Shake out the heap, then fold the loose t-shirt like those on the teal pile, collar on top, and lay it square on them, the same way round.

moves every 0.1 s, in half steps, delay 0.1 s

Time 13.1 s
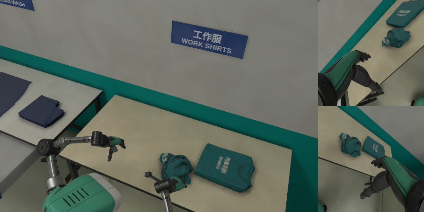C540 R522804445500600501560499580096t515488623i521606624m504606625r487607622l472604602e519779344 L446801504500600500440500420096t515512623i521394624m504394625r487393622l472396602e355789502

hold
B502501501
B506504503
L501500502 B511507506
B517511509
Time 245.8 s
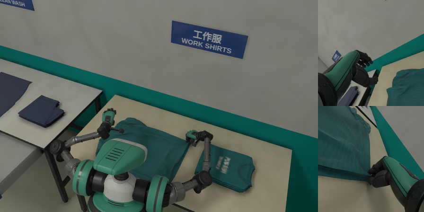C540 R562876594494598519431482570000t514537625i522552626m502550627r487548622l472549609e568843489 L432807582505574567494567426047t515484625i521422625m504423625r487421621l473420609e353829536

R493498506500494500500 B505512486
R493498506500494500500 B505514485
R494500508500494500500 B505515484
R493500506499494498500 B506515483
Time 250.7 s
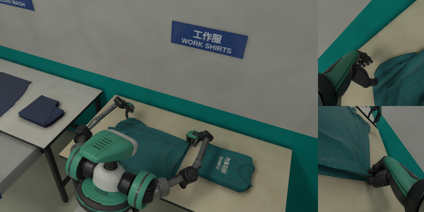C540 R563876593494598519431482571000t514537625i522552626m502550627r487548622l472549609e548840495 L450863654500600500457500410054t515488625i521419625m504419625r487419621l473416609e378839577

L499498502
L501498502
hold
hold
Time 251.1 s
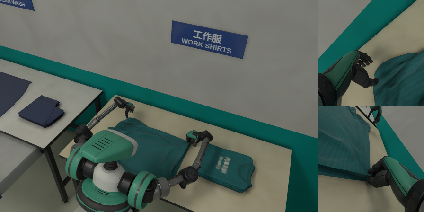C540 R563876593494598519431482571000t514537625i522552626m502550627r487548622l472549609e548840495 L450863654500600500457500410054t515488625i521419625m504419625r487419621l473416609e379839577

hold
L504520501
L511542501498500501500e504508499
L513554503
L511548503498500501500
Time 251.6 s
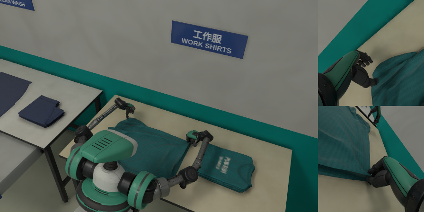C540 R563876593494598519431482571000t514537625i522552626m502550627r487548622l472549609e548841495 L451868654500600499457499410054t515488625i521419625m504419625r487419621l473416609e379840577

L507538502
L502524499
L499520498
L500518500
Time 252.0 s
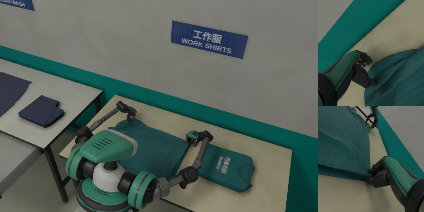C540 R563876593494598519431482571000t514537625i522552626m502550627r487548622l472549609e548841495 L453876655499600498457498410054t515488625i521419625m504419625r487419621l473416609e381843577

L500510500498500501500
hold
hold
hold
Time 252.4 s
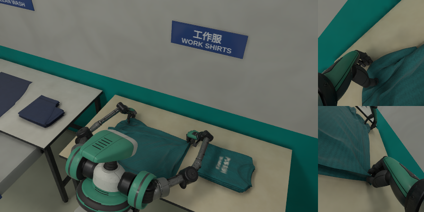C540 R563876593494598519431482571000t514537625i522552626m502550627r487548622l472549609e548841495 L453878654499600497457497410054t515488625i521418625m504419625r487419621l473416609e381844577

Lt500494500i500505500m500505500r500505500l500504500
hold
Li500505500m500505500r500505500l500504500
Lt500495500i500505500m500504500r500505500l500504500
Li500505500m500504500r500505500l500504500
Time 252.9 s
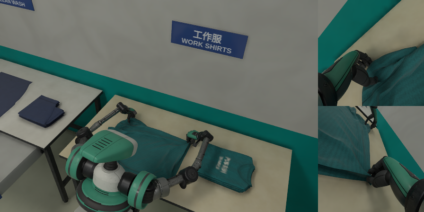C540 R563876593494598519431482571000t514537625i522552626m502550627r487548622l472549609e548841495 L453878654499600497457497410044t515482625i521424625m504424625r487424621l473421609e381844577

Lt500496500i500505500m500504500r500505500l500504500
Lt500496500i500505500m500504500r500505500l500504500
Lt500495500i500505500m500504500r500504500l500504500
Lt500495500i500505500m500504500r500504500l500504500
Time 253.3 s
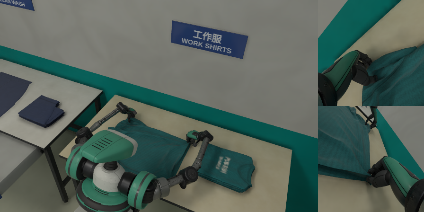C540 R563876593494598519431482571000t514537625i522552626m502550627r487548622l472549609e548841495 L453878654499600497457497410033t515478625i521430625m504429625r487430621l473426609e381844577

Lt500495499i500505500m500504500r500504500l500505500
Lt500494499i500505500m500504500r500504500l500505500
Lt500495500i500505500m500504500r500504500l500505500
Li500505500m500504500r500504500l500505500
